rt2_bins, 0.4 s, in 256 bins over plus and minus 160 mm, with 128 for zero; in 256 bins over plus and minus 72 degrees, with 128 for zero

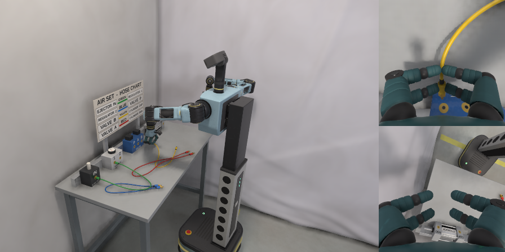R 319 -411 240, 0 0 -100, -50 87 0, 26, tips 19 -21 109, 19 22 109, -19 21 109, -19 -21 109. L 519 87 30, -1 0 -100, -13 99 0, 0, tips 18 7 107, 19 -8 107, -19 -11 107, -19 12 107. Base. Camera -570 1391 971, 46 -78 -42, -85 -52 4

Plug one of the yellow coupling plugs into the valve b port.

0 128 128 128 128 128 128 195 128 128 128 128 128 128 128 128 128 128 128 128 131 129 128 128 128 128 255 128 128 128 128 128 128 128 128 128 128 128 128 128 128 128
